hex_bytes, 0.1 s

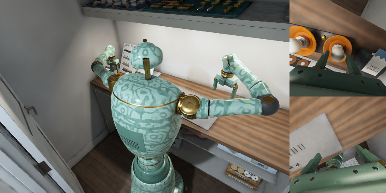R 404 685 824, -1 100 -2, 56 -1 -83, 110. L -368 814 1431, 1 100 0, -89 1 46, 53. Base. Camera 1772, -7 63 78, 99 10 0

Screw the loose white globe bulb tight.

8008008008008008000008507DE76B7FF7FE79D845800800800
